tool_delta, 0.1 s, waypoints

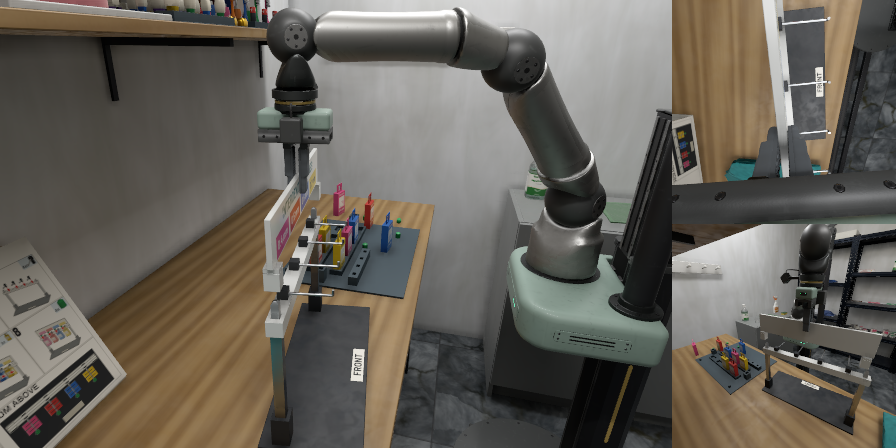R -61 214 687, 0 100 0, 99 0 -11, 8. Base. Camera 573, 0 38 92, 100 -1 0

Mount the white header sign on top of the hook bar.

R489502503500500499492 B500500500
